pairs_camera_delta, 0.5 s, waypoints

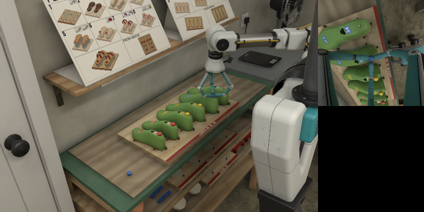R 239 -28 1342, 4 85 53, 2 53 -85, 16, tips 0 -14 167, 13 7 167, -13 7 167. Base. Camera 785, -5 -85 -53

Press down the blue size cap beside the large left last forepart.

rotation rx=-0.2 ry=+0.2 rz=-0.4 grip=-16 thumb thumb_x=+0 thumb_y=+10 thumb_z=+0 index index_x=-7 index_y=-3 index_z=+0 middle middle_x=+8 middle_y=-4 middle_z=+0 | base forward=+0 left=+0 turn_left=+0.0
